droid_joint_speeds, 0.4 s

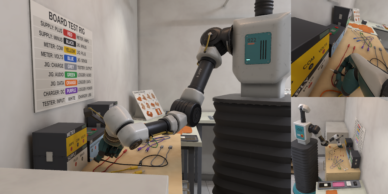R joints 27 8 63 -34 -108 149, 444 -433 902, 21 -38 -90, -87 -50 0, 0, tips 19 34 107, 19 54 108, 6 45 63, -10 43 56, -22 42 51. Torso joints 449. Base. Camera 1016 214 1198, -79 -61 -8, -61 79 -1

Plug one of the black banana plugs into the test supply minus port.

[0.28, 0.15, -0.35, 0.33, -0.05, -0.14, 0.99, 0.000, 0.000, 0.000, 0.000, 0.000, 0.000, 0.000, 0.000, 0.000, 0.000, 0.000, 0.000, 0.000, 0.000, 0.000, 0.000, 0.000, 0.000, 0.000]
